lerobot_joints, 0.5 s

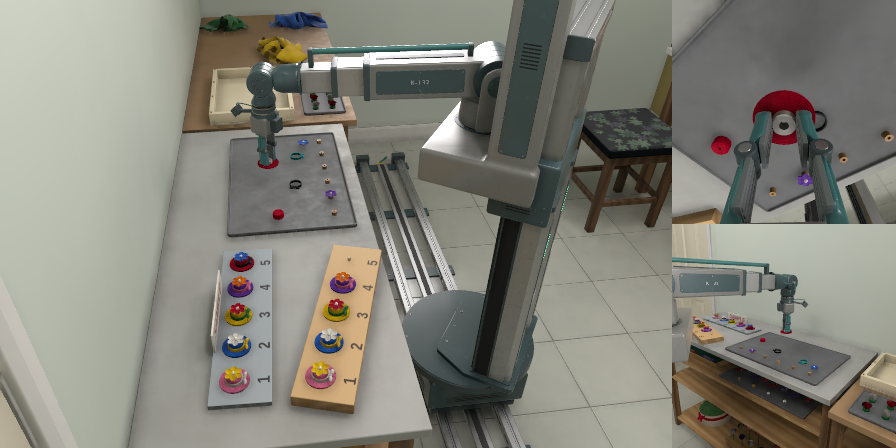R joints -24 87 60 60 0 -87 24, 579 239 109, 1 0 -100, 0 -100 0, 22. Torso joints 656. Base. Camera -261 1426 944, 38 -71 -59, -89 -46 0
{"j1.pos": -24.4, "j2.pos": 87.2, "j3.pos": 60.1, "j4.pos": 60.1, "j5.pos": -0.3, "j6.pos": -86.9, "j7.pos": 24.1, "grip.pos": 23, "t1.pos": 655.7, "forward.pos": 0.0, "left.pos": 0.0, "turn_left.pos": 0.0}

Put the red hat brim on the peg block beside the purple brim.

{"j1.pos": -37.0, "j2.pos": 86.8, "j3.pos": 27.0, "j4.pos": 27.0, "j5.pos": 0.2, "j6.pos": -86.8, "j7.pos": 30.1, "grip.pos": 0, "t1.pos": 655.7, "forward.pos": -0.1, "left.pos": 0.2, "turn_left.pos": 0.0}
